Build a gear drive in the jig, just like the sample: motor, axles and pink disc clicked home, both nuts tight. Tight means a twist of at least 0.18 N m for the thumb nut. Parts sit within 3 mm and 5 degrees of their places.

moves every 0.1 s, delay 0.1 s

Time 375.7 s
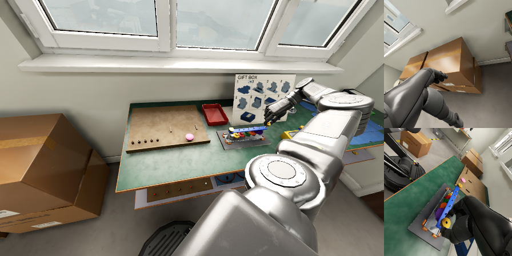C547 R618611371500600501404500472011t515529624i515564625m506545562r490543556l478542550e609547315 L391577255499600500571500429096t515512623i521394624m504394625r487393622l472396602e387544161 E454541

hold
R499499499
hold
R500499499499500500500
R500500500
R499502500
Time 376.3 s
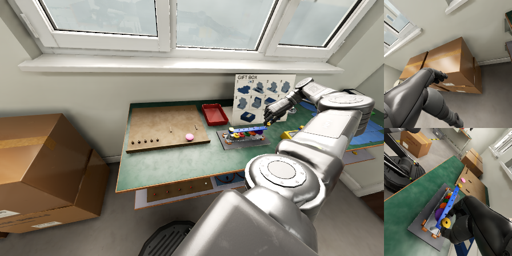C547 R618611371500600500404500472011t515529624i515564625m506545562r490543556l478542550e609547315 L391577255499600500571500429096t515512623i521394624m504394625r487393622l472396602e387544161 E454541

R499503500
R499503499
R499503499
R500503499
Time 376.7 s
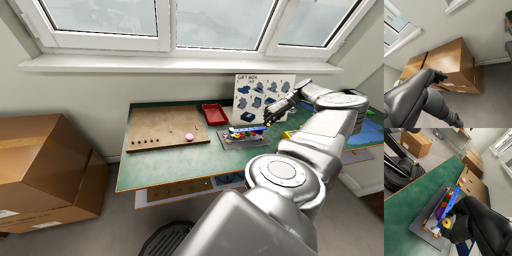C547 R618613371500600500404500472011t515529624i515564625m506545562r490543556l478542550e608548316 L391577255499600500571500429096t515512623i521394624m504394625r487393622l472396602e387544161 E454541

R499503500
R499503500
R499502499
hold
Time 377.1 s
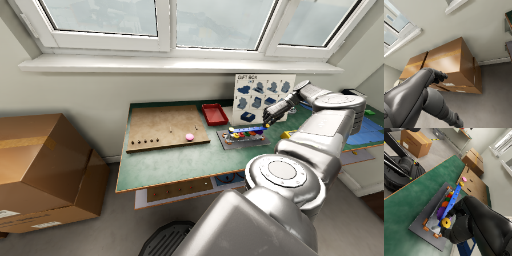C547 R618614371500600500404500472011t515529624i515564625m506545562r490543556l478542550e608549317 L391577255499600500571500429096t515512623i521394624m504394625r487393622l472396602e387544161 E454541

R499499499
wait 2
R499499499500501500500
R499499499500505500500
R499498499501523500500e518495476
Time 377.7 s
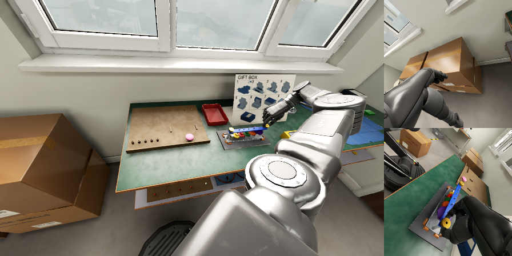C547 R618615371500600500404500473011t515529624i515564625m506545562r490543556l478542550e608549317 L391578255500600500571500429096t515512623i521394624m504394625r487393622l472396602e387544161 E454541

R500498499501541500500e530497453
R500499498501551500500e534505440
R499499499500554500500
R499499499500554500500
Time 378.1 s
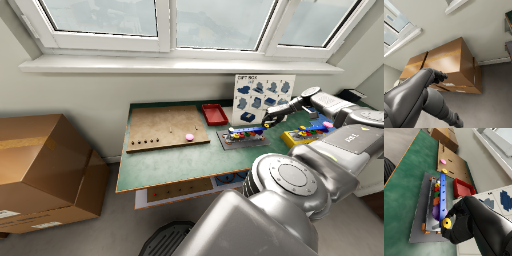C546 R618615372500600500405500531011t513529624i515564625m506545562r490543556l478542550e618548301 L391578255500600500571500429096t515512623i521394624m504394625r487393622l472396602e387544162 E454541

R499499499501553500500
R499499500501552500500
R499498500501549500500
R499499500501541500500
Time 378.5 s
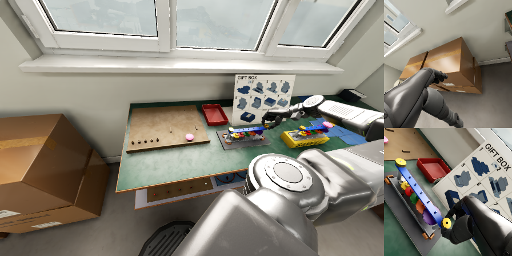C546 R618615372500600499452501588011t513529624i515564625m506545562r490543556l478542550e623540283 L391578255499600500571500429096t515512623i521394624m504394625r487393622l472396602e387544162 E454541

R499499499501532500500
R499499499500527500500t505512497i502489497e479458519
R499499500500525499500
R499499500500524499500
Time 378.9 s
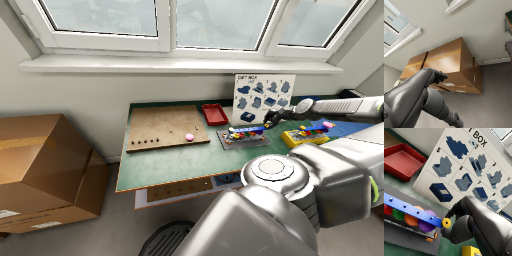C547 R618615372500600500497500600011t514529624i515564625m506545562r490543556l478542550e616521285 L391577255499600500571500429096t515512623i521394624m504394625r487393622l472396602e387544162 E454541

R498499500500522500500
R498499500500521500500e457472543
R499499499500521500500
R499499499500521500500
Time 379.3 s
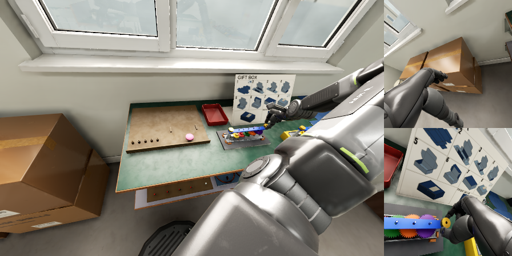C547 R618615372500600500525500597011t515529624i516564625m506545562r490543556l478542550e601506302 L391577255499600500571500429096t515512623i521394624m504394625r487393622l472396602e387544162 E454541

R499499500500525500500
R499498500500529500500
R499498499499532499500
R499499499499534499500
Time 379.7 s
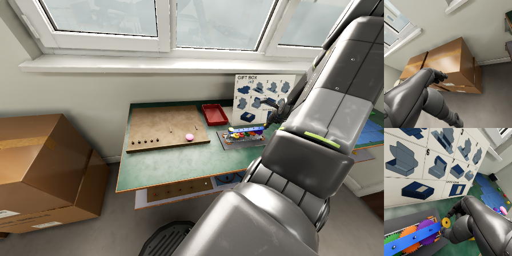C546 R618615372499600501563500578011t515529624i516564625m506545562r490543556l478542550e580501319 L391578255499600500571500429096t515512623i521394624m504394625r487393622l472396602e387544162 E454541

R499499500500536500500
R499499500500538500500
R500499499500544500500
R500499499499549500500
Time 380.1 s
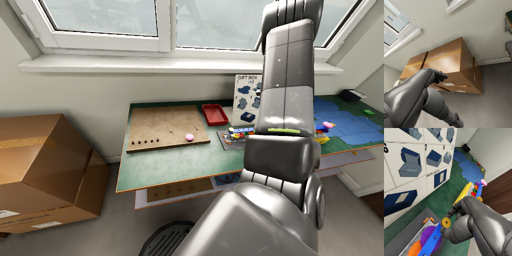C546 R618615372500600500594500535011t515529624i516564625m506545562r490543556l478542550e554508334 L391578255499600500571500429096t515512623i521394624m504394625r487393622l472396602e388544162 E454541

R500499499499552500500e497516509
R500499499499553500500e520512505
R501499499499553500500e538513502
R501499500500552500500t501511497e550516499
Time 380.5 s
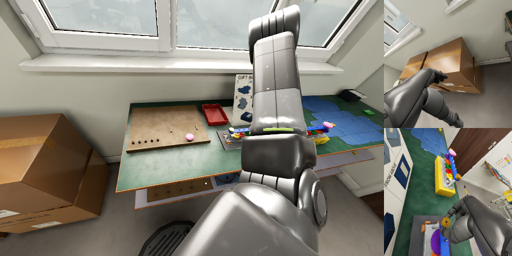C547 R618615372500600500592500461011t516530624i516565626m506545562r490543556l478542550e551515339 L391578255500600500571500429096t515512623i521394624m504394625r487393622l472396602e388544162 E454541

R501498499500536500500
hold
R501498499499503500500
hold
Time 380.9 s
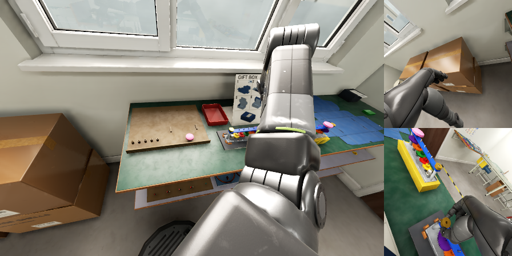C547 R618615371500600500569500427011t515529624i516565625m506545562r490543556l478542550e563519338 L391577255500600500571500429096t515512623i521394624m504394625r487393622l472396602e387544161 E454541

hold
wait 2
R501499498
R502499498
hold
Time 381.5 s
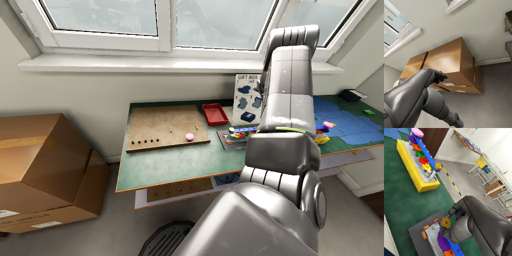C547 R618615371500600500569500427011t515529624i516565625m506545562r490543556l478542550e564519338 L391577255500600500571500429096t515512623i521394624m504394625r487393622l472396602e388544161 E454541

hold
R501498499500498500500i501490497e505497497
R501498499500493500500t501505499i500495499e508492494
R502496498500475500500t500499500i500501500e514478484
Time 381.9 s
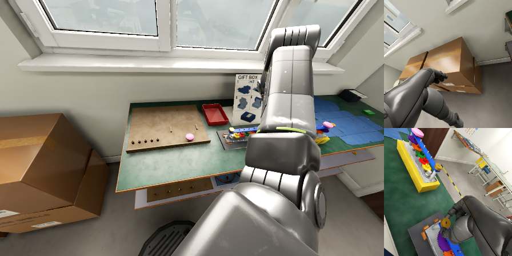C547 R619615371500600500569500427011t515529624i516564625m506545562r490543556l478542550e565519338 L391577255500600500571500429096t515512623i521394624m504394625r487393622l472396602e388544161 E454541

R501494499500455500500t500499500e510467478
R500494499501444500500t500499500i501502500
R499493499501444500500i500503500
R498495499500453500500t500498499i500504500
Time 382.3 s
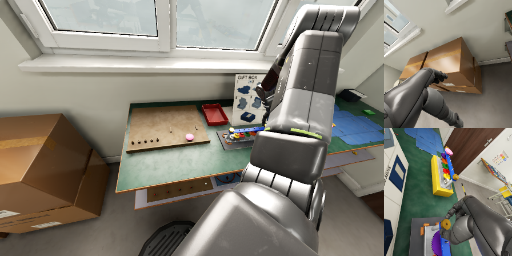C547 R619614372500600500597500475015t515526625i516565625m506545562r490543556l478542550e568508331 L391578255500600500571500429096t515512623i521394624m504394625r487393622l472396602e387544161 E454541

R499497499500464500500
R500499499500470499500m500499503r500499502l500499501e469503511
R500499499500470500500m500499506r501497503l501498505e449519524
R498499499500468501500t500500501r500498506l500498504e452529527
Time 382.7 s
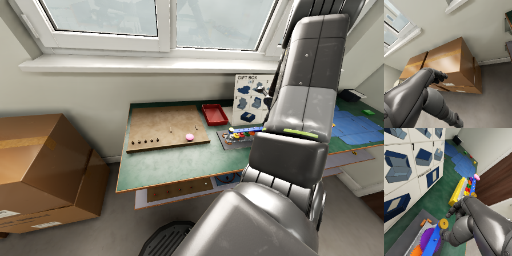C546 R619613372500600500596500528018t515524624i516569625m506545562r490543556l478542550e560504330 L391578255500600500571500429096t515512623i521394624m504394625r487393622l472396602e387544162 E454541

R498498500500466500500m500500506r500499504l501498506e473528520
R500497501502464500500m500500503r500500503
R501498500501456500500i499500500m500500502r500500502l501499504
R501499500501448500500m500500502r500500502e533511502
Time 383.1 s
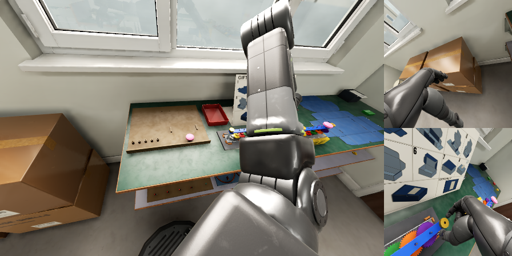C547 R619613371500600499567500574018t515524625i516569625m506544570r490540562l478539557e548514338 L391578255500600500571500429096t515512623i521394624m504394625r487393622l472396602e388544161 E454541

R500499500501444501500r500500502e541513500
R500499500500442501500m500500502r500500502
R499499500500443501500m500500502r500500502e542518497
R499500499500442501500
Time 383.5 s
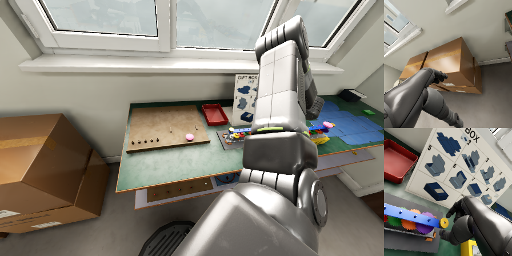C547 R619613372501600499495501600018t515524625i515570625m506544572r490540564l479539559e562519339 L391578255500600500571500429096t515512623i521394624m504394625r487393622l472396602e387544162 E454541

R499500498500442501500m500500502e536526497
R500500499500443501500
R500501499500443501500
R499502500500442501500e526532496
